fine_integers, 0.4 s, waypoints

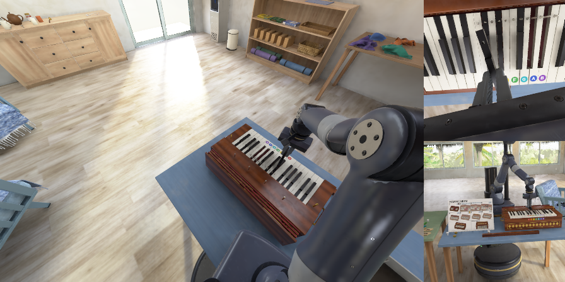R 511 176 207, 0 0 -100, -1 100 0, 9. Base. Camera 2 200 775, 50 38 -78, 61 -79 0
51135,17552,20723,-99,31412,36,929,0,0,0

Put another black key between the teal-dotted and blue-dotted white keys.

50476,25171,19918,2891,31272,86,0,-2,4,5
